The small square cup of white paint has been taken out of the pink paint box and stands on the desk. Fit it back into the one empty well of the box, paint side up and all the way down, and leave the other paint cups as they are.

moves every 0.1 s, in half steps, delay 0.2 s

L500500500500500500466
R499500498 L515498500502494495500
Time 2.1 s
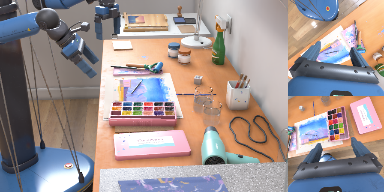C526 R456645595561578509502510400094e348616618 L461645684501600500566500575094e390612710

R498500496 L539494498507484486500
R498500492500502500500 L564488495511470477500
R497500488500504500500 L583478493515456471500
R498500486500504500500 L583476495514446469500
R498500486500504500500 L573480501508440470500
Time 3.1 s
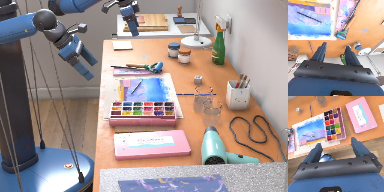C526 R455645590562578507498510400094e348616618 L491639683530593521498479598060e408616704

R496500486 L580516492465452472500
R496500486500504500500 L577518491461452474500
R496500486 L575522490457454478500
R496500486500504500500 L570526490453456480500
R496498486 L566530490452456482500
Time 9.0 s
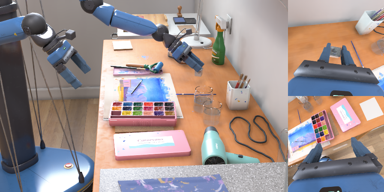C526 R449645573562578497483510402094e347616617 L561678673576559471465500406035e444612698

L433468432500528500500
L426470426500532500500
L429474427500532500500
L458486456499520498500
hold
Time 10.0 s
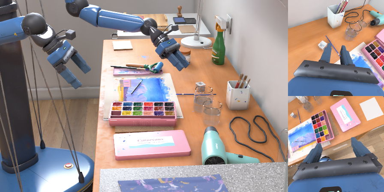C526 R449645573562578497483510402094e347616617 L541669653563559449437500422031e428615698

L513464490479486470500
L519458493478478466500
L524468509480466472500
L529480520485456478500
L536476512485452481500
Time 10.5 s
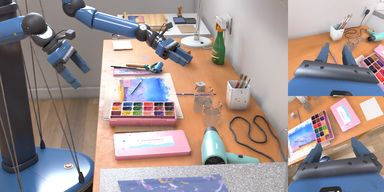C526 R449645573562578497483510402094e347616617 L545661650579536450447500415044e424616698

L540470501484452483500
L537486503488452492500
L529510511494454507500
L519530513498460521500
L510546513501462530500
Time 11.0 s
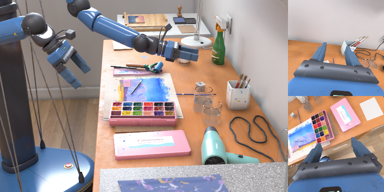C526 R449645573562578497483510402094e347616617 L555656653598519491492492401060e430615693

L508548512501460539500
L506542508499458545500
L503532505498466538500
L499522503500476529500
L498510501499488516500
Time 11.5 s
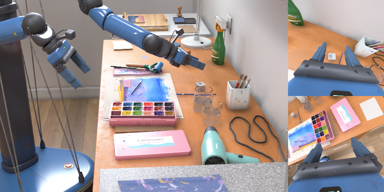C526 R449645573562578497483510402094e347616617 L558667656583549526532496405060e445609682

L500500500498496505500
hold
hold
R500500500 L500502500
R500510500e500510500 L500510500e500510500
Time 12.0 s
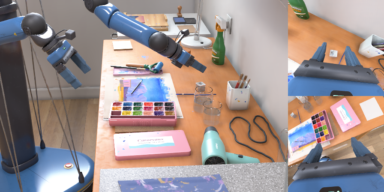C526 R449645573562578497483510402094e347616617 L558669657575557532540500408060e451606678

R500526500e500528500 L500526500e500528500
R500538500e500540500 L500538500e500540500
R500540500e500542500 L500540500e500542500
R500532500e500536500 L500532500e500536500
R500518500e500520500 L500516500e500520500
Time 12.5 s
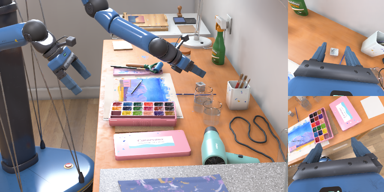C526 R449652573562578497483510402094e347621618 L558676657575557532540500408060e451611678

Le500506500
hold
hold
hold
L506514504
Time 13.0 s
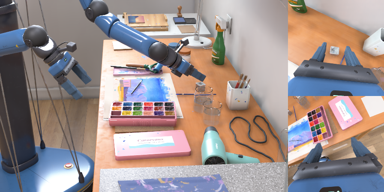C526 R449655573562578497483510402094e347626617 L558679657575557532540500408060e451616678

L514530507
L517534508
L514530507500498500500
L509520505
L505510502
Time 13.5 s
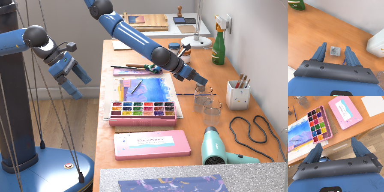C526 R449656573562578497483510402094e347626617 L561686658575557532540500408060e456613676

hold
hold
hold
L500500500500500500471
hold
L500500500
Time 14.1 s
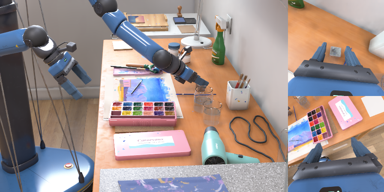C526 R449655573562578497483510402094e347626617 L562688659575557533540500409060e460610673

hold
hold
hold
L500498500
L500488500
L500474500
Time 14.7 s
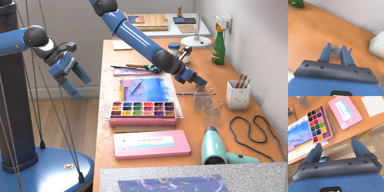C526 R449656573562578497483510402094e347626617 L562688659575557533540500409035e461609673

L498456501
L498446501
L498464501
hold
hold
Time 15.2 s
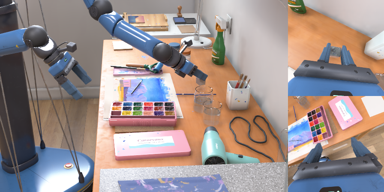C526 R449656573562578497483510402094e347626617 L562681659575557533540500409035e454614677

hold
L493490490501508493500
L483478477504516485500
L465468463506526475500
L453462451504534470500
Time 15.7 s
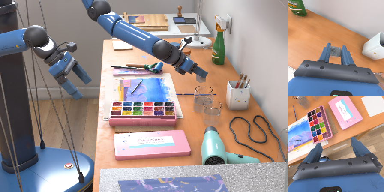C526 R449656573562578497483510402094e347626617 L561677658577556531538499408035e452616678

L442464445502540471500
L436466442501544473500
L437468441499544474500
L439468440498544477500
L437470439497546479500
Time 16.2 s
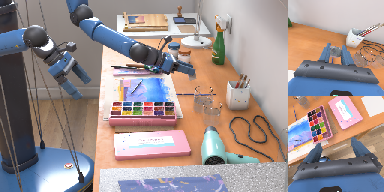C526 R449656573562578497483510402094e347626617 L547668644594534504506496400035e432624688

L431474437497548484500
L426486435499550489500
L424498436502550495500
L422504437504550500500
L421502438504550500500
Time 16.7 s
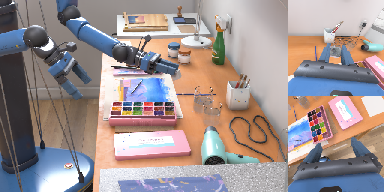C526 R449656573562578497483510402094e347626617 L529661627591518462462497407035e418626699

L420496436504552500500
L420492436504552500500
L419490434503550501500
L417494435505550502500
L421506439511548506500
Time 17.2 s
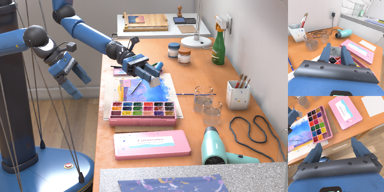C526 R449656573562578497483510402094e347626617 L509661611567520429427501432035e412626704

L425520447519546509500
L429532451524544509500
L433538456528542509500
L440546466532538507500
L451552474534534506500
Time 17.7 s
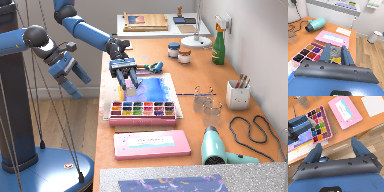C526 R449656573562578497483510402094e347626617 L487663595529531410405502470035e415626701

L467542486526524504500
L482528495516514501500
L493514499509506500500
L500502500
hold
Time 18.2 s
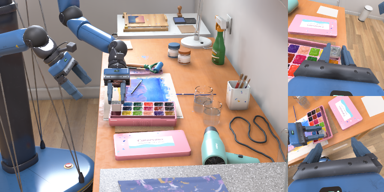C526 R449656573562578497483510402094e347626617 L474676588500556417400500501035e421626694

hold
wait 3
L498502501
L498506501
L497510499
L499510498
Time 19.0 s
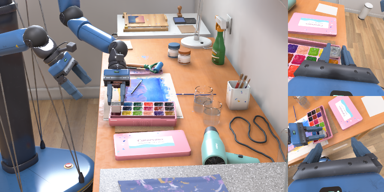C526 R449656573562578497483510402094e347626617 L474677588499558418400500501035e422626694

L500510500
L501510502
L500510500
L500508500
L500508500
